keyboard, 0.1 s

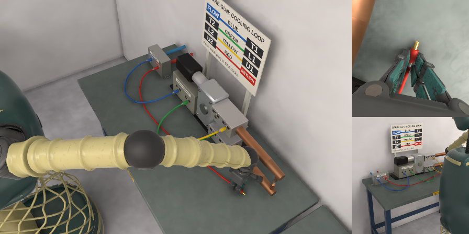R 273 1298 672, -1 100 0, -68 -1 -73, 14. Camera 1321, 1 78 63, 100 -1 0

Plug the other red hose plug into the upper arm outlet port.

> a11 r14 s5 x14
